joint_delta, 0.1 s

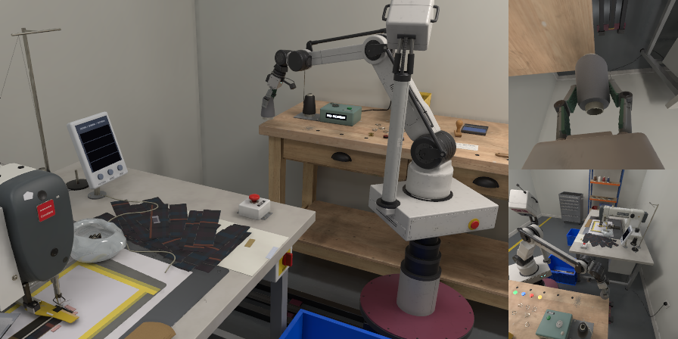R joints -30 38 103 8 70 -23, 763 455 992, 23 28 -93, -78 62 -1, 57. Torso joints 188. Base. Camera -1520 1120 1604, 90 -24 -38, -25 -97 0

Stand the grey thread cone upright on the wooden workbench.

R498499499497500502491 B477474470
